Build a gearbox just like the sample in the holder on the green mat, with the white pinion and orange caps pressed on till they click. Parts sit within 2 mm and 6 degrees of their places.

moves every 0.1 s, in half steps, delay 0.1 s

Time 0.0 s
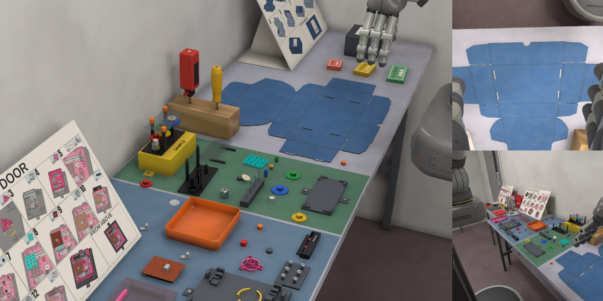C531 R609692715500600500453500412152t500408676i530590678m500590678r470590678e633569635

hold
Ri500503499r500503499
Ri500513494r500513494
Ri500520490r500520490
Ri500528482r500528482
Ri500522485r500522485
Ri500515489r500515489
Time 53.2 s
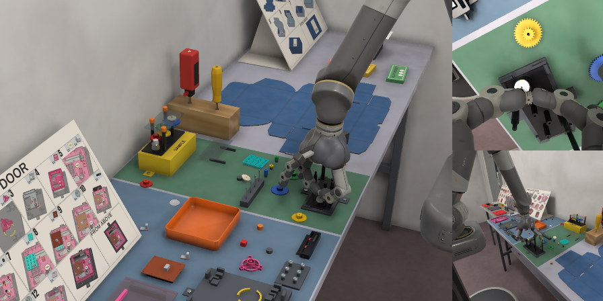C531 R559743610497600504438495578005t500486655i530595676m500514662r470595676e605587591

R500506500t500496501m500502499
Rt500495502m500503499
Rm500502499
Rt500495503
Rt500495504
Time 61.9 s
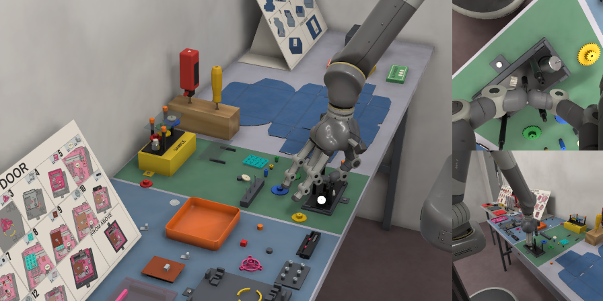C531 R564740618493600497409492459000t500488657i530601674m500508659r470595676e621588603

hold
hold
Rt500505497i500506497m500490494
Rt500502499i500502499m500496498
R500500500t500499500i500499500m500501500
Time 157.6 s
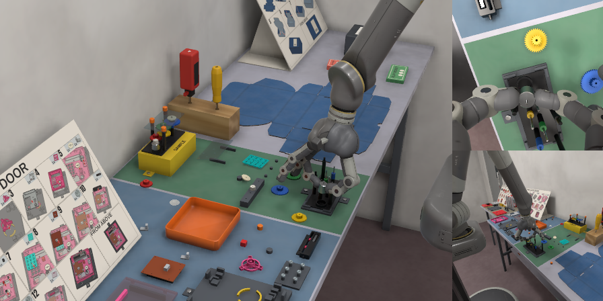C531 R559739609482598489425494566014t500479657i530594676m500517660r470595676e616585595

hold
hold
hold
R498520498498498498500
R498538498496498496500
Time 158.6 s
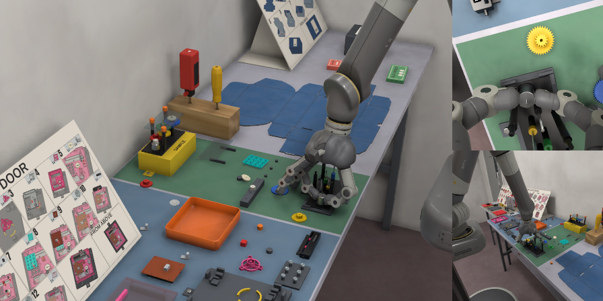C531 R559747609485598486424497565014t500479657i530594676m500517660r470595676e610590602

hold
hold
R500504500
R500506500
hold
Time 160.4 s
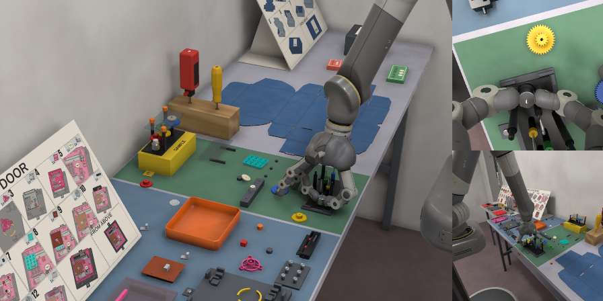C531 R559748609484598487424497565014t500479657i530594676m500517660r470595676e610591603

hold
R500500500
R500496500
R500496500
hold
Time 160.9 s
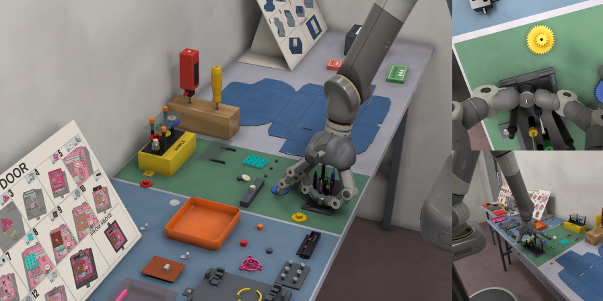C531 R559747609485598487424497565014t500479657i530594676m500517660r470595676e610590603

hold
R500504500
R502508498
hold
R500504500
hold
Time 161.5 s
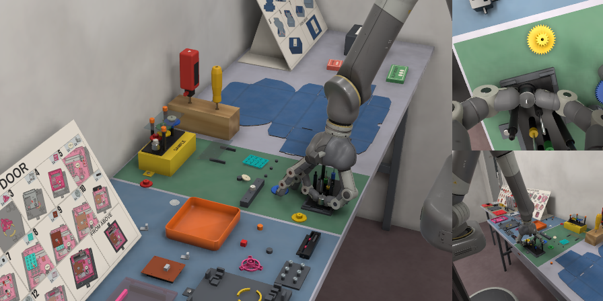C531 R559748609484598487424497565014t500479657i530594676m500517660r470596676e610591603

hold
R500500500
R498496500
R498496500
hold
hold
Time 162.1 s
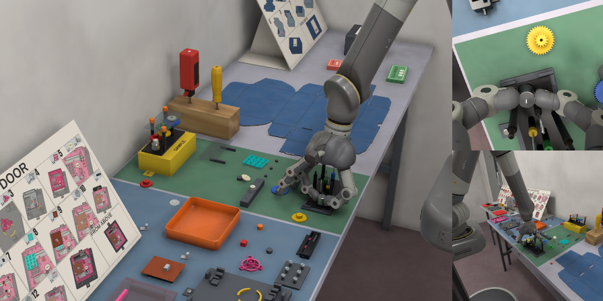C531 R559747609485598487424497565014t500479657i530594676m500517660r470595676e610590603

R500504500
R500508500
hold
hold
R500500500
R502496502
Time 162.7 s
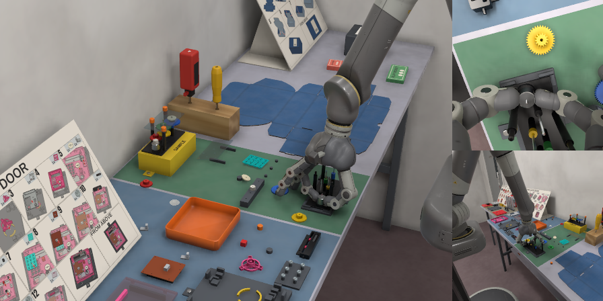C531 R559748609484598487424497565014t500479657i530594676m500517660r470595676e609591603

R502496502
hold
hold
hold
hold
R500504500
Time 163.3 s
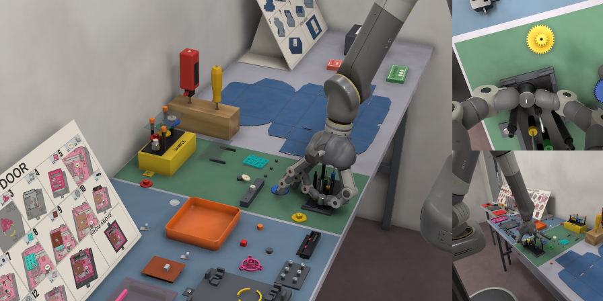C531 R559747609485598487424497565014t500479657i530594676m500517660r470595676e610590603

R500508500
hold
hold
R500500500
R500496500
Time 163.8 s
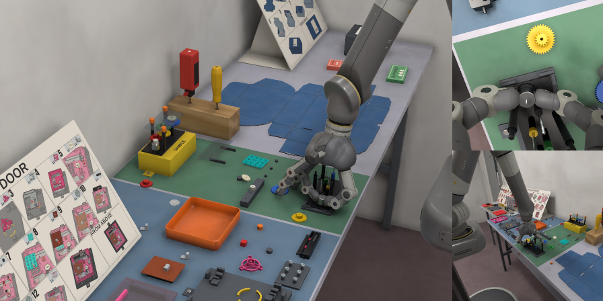C531 R559748609485598487424497565014t500479657i530594676m500517660r470595676e610591603

R498496500
hold
hold
hold
R500502500
R500504500
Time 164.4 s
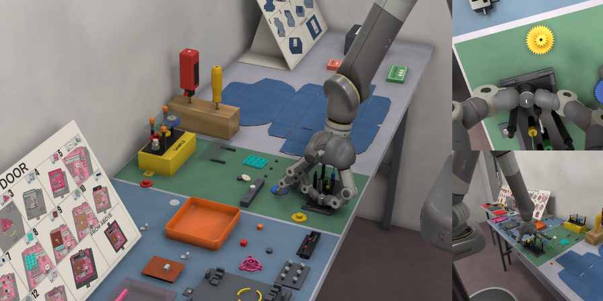C531 R559747609485598487424497565014t500479657i530594676m500517660r470595676e610590603

hold
hold
Rt500503499m500494497
Rt500501500m500498499
Rt500499500m500501500
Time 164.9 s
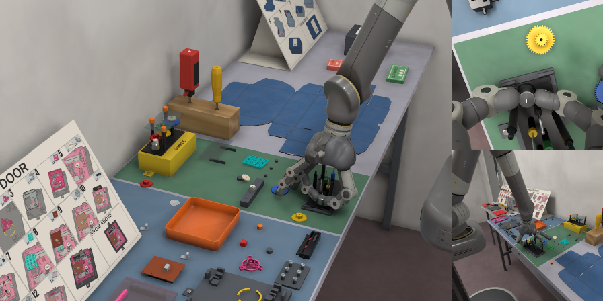C531 R559747609485598487424497565015t500479657i530594676m500517660r470595676e610591603

Rt500498500m500502500
R500502500t500496500m500503500
Rt500497500
Rt500497500
Rt500499500
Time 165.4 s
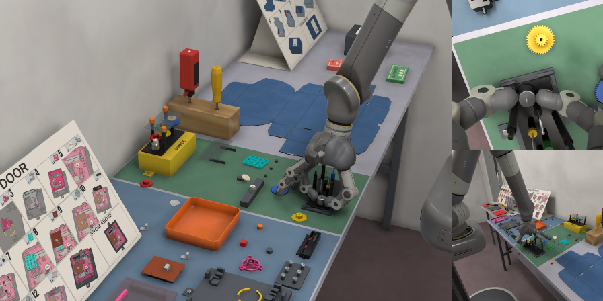C531 R559748609484598487424497565022t500475657i530594676m500521660r470595676e610591603

R500498500t500501500
R500488500t500501500
R500478500
R500484500i500513494m500501500r500512494
Rt500500501i500517491r500520489
R500500500i500521488r500520488
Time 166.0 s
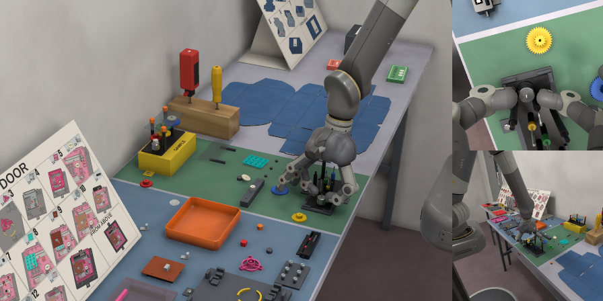C531 R559744609485598487424497565021t500476657i530596675m500521660r470597675e611589601

Ri500516489r500516489
Ri500514490r500512491
Ri500509493r500509493
R498488502t500501500i500506495m500498499
R496464502t500503499i500499500m500495498r500500499
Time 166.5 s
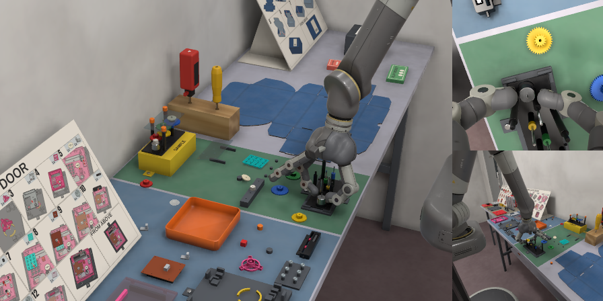C531 R559744609485598487424497565022t500476658i530622659m500522660r470623659e611589601

R475448508502498496500t500501499i500501499m500498499r500501499
R440450519505498492500t500503499i500499500m500496499r500499501
R407472532509498489500t500500501i500504496m500500501r500503497
R388502538511498487500t500502499i500502498m500497499r500501499
R386520538511496487500t500501501i500505495m500501501r500503497
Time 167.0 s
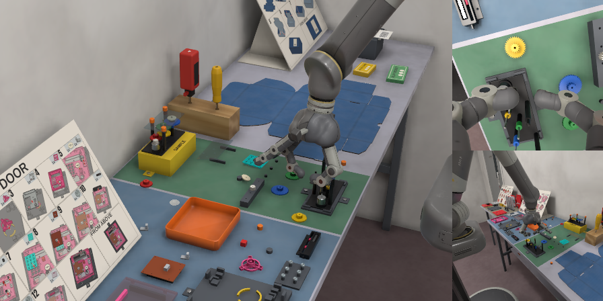C531 R547734613489599490424498564016t500478657i530619662m500518659r470622659e608587593

R392524537511496489500t500501500i500503497r500504496
R411520530511498491500
R436514522508498495500i500503497
R461510515506498499500i500503497r500505496
R484504505i500503497
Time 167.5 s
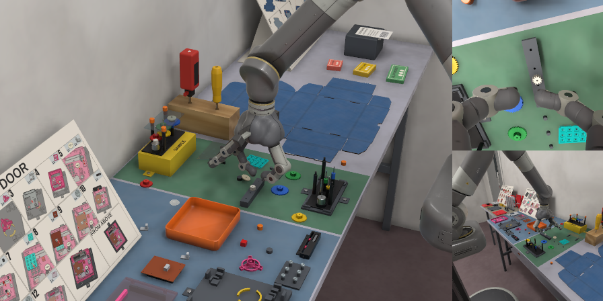C531 R522739622500600498422501563016t500479658i530618663m500518660r470621660e586599597

R498502500502500500500
Ri500505496r500501499
R500500500i500506495
R500508502
R502526502i500505496
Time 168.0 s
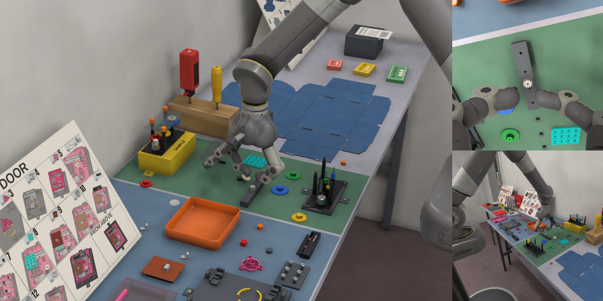C531 R520739623500600500422500562016t500479658i530618663m500518660r470625656e584600596

R500536502i500505496
R500532500i500505496
R500520500i500504497
R502508500
hold
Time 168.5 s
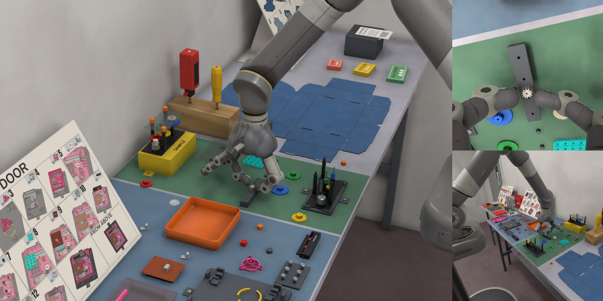C531 R520747623500600500422500562016t500479658i530623658m500518660r470625657e581604599

R500500500
hold
Rt500505500m500495500
hold
Rm500495500
Rt500504500m500495500
Rt500503500m500495500
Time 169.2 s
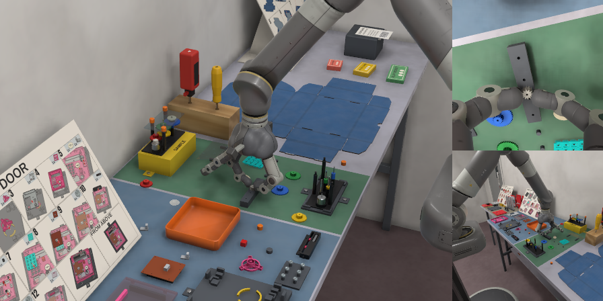C531 R520747623500600500422500562008t500483658i530624658m500514660r470625657e581604599

Rt500504500m500495500
Rt500500499m500499499r500499501
Rt500501498i500499501m500496497r500496503
R504490498i500495504r500493506
R512468495500502500500t500503499i500493506m500495498r500493506
R537454487500504500500i500492506m500495498r500492506
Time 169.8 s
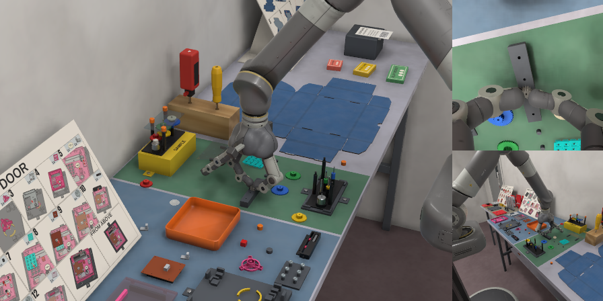C531 R520746623500600500422500562003t500484657i530622659m500511659r470622660e581603598

R570458476500508500500t500504499i500492506r500492506
R597466466500512500500t500504498i500492506m500494497r500492506
R610468462500512500500i500492505r500492505
R610472462500512500500i500492505r500492505
R604474463498512498500i500494504r500492505
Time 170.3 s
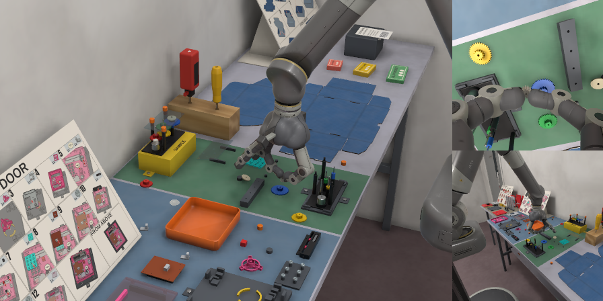C531 R540735616499600501427499569003t500485658i530611668m500511660r470610668e597589589

R583486471498510498500i500493504r500492505
R554504481498506498500r500492504
R527514490i500497502r500495502
Ri500497501r500497501
R502502500r500497501
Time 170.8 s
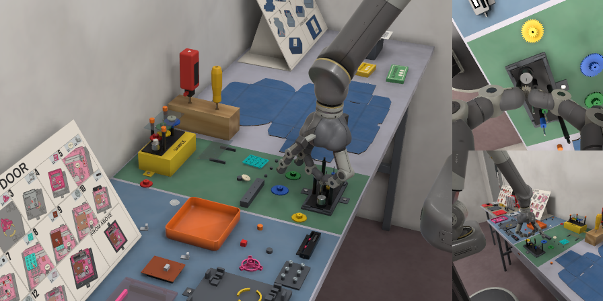C531 R559733609499600500432499574003t500485658i530601674m500511660r470598675e609583582

Ri500499500r500497501
Ri500497501
Ri500496502
hold
R500508500
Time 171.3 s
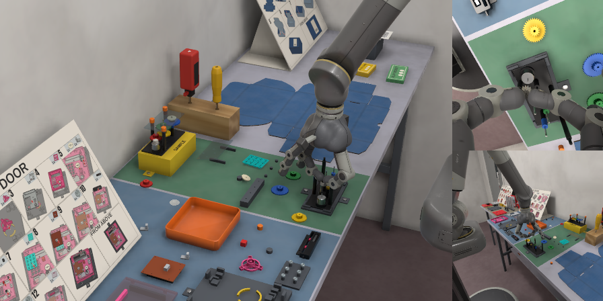C531 R560734609500600500432500574003t500485658i530597675m500511660r470595676e608583582

R498526500502502502500
R496534500504502502500
R500526502
R502516502
R502512502
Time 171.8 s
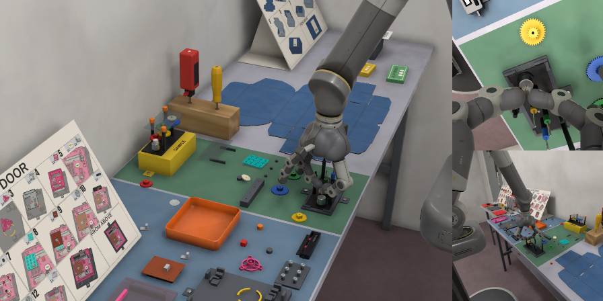C531 R559739610499600501433498574003t500485658i530595676m500511660r470595676e604585585

R500508502
hold
R502500500
hold
hold
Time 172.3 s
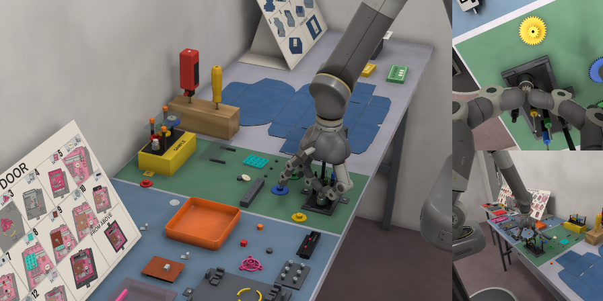C531 R560741610499600501433498574003t500485658i530595676m500511660r470595676e603586586

R500506500502500502500
R500512498
R500514498502500502500
R500514500504500502500
R502514500
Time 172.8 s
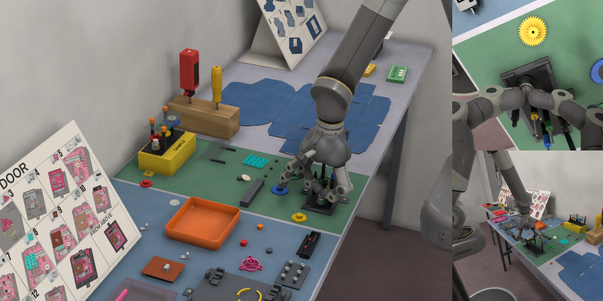C531 R559743610497600503433496574003t500485657i530595676m500511660r470595676e602586586

hold
Rm500494499
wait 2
R500506500
R500500500
R502494500
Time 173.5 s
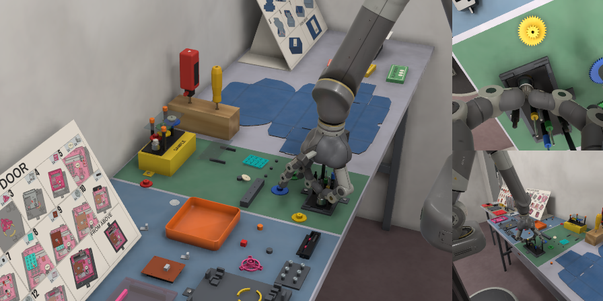C531 R559743610497600504433495574003t500484657i530595676m500511659r470595676e602586585

R502492500
R500492500
hold
hold
hold
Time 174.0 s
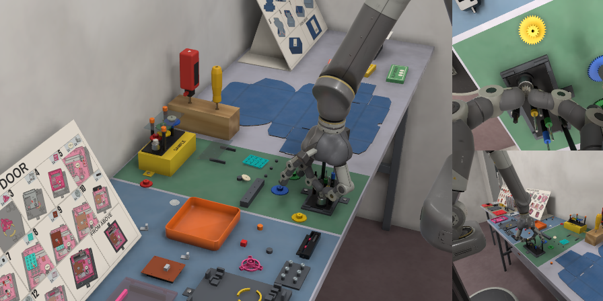C531 R560742610497600504433495574003t500484658i530595676m500511660r470595676e603585585

hold
R500498500
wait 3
R500488500
R500474498
R500468498
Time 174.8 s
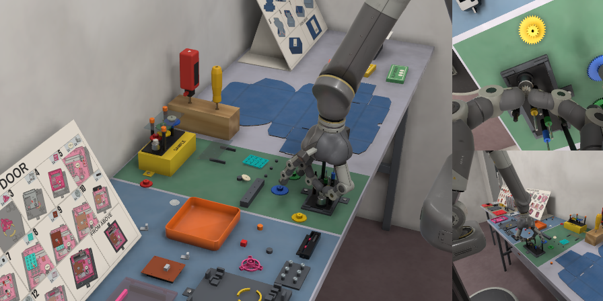C531 R560740610497600504433495574003t500484658i530595676m500510660r470595676e604585584

R502470498
R500482500
hold
hold
hold
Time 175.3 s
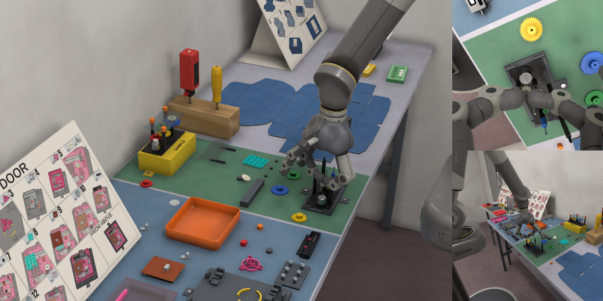C531 R560734610497600504433495574003t500484658i530595676m500511660r470595676e609582580

hold
R498516500498500498500
R496532500496500498500
R498530502496498498500
R502518502
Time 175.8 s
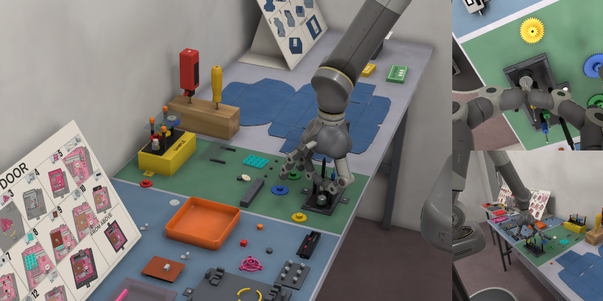C531 R559738609498600502433497574003t500484658i530595676m500511660r470595676e605584583

R504510500500500500500
R502510500
hold
hold
hold
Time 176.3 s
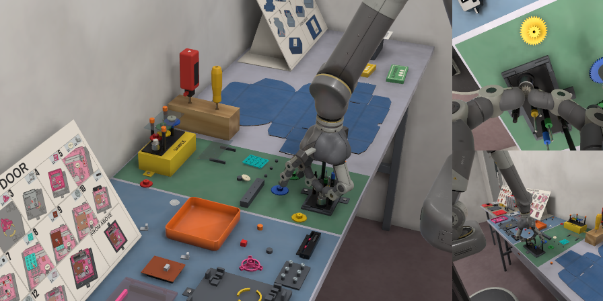C531 R560741610499600502433498574003t500484658i530595676m500511660r470595676e603586586

hold
R500506500
R500510500502500502500
R500512500
R502512498502500502500
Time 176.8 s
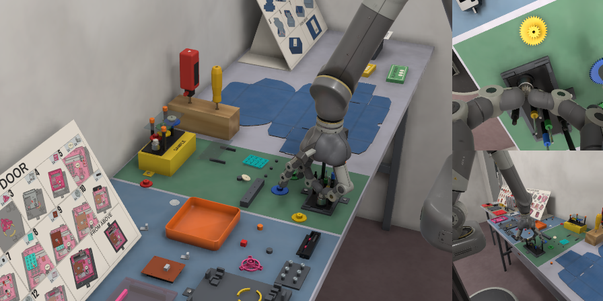C531 R559742610498600502433497574003t500484658i530595676m500511660r470595676e602586586

R502514498
R502518500502500500500
hold
hold
hold
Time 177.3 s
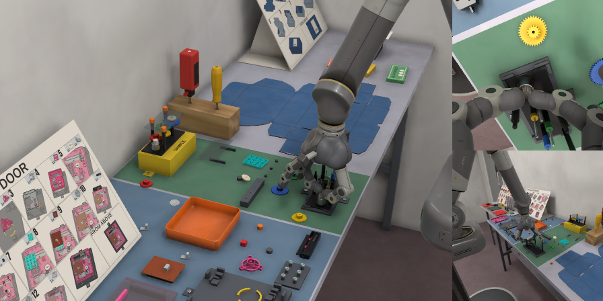C531 R560743610497600504433495574003t500484657i530595676m500511658r470595676e601586585

hold
R502508498
R502502500
R500496500
R500492500
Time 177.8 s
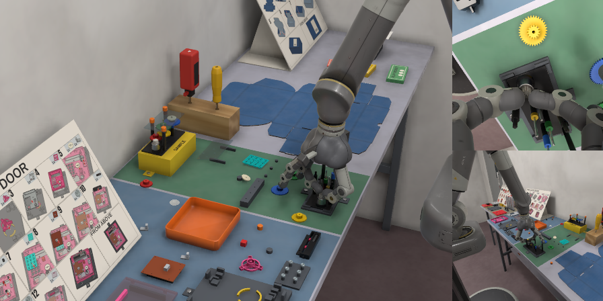C531 R560743610497600504433495574003t500484657i530595676m500511659r470595676e602586585

R500494500
Rm500494497
R500498500
hold
R500498500
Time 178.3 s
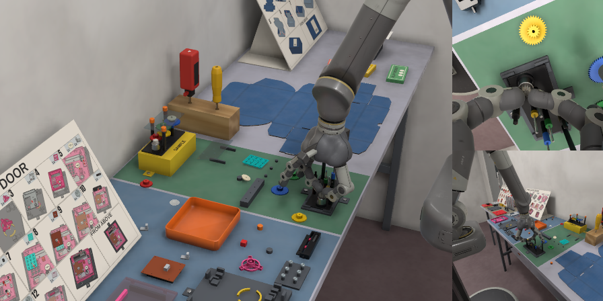C531 R560742610497600504433495574003t500484658i530595676m500510660r470595676e603586584

R500488500
R500474500
R500466498
R500466498
R500480500
